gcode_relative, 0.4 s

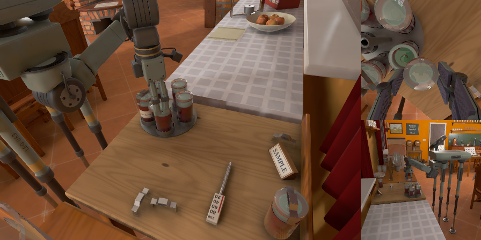R 524 79 153, 0 0 -100, 72 -70 1, 58. Base. Camera 802 -331 504, -34 67 -66, 91 40 -7

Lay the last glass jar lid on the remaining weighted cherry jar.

G91 G1 X-10.6 Y32.7 Z-4.2 A0.0 B0.0 C0.0 S53.8
